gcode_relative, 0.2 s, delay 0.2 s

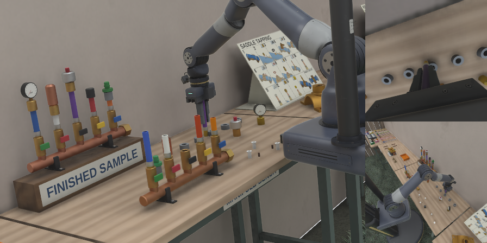R 633 57 61, 0 -1 -100, 25 -97 1, 16. Base. Camera -971 1297 562, 79 -57 -24, -60 -79 -13

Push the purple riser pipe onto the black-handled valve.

G91 G1 X0.2 Y-0.2 Z9.8 A0.0 B0.0 C0.0 S0.1
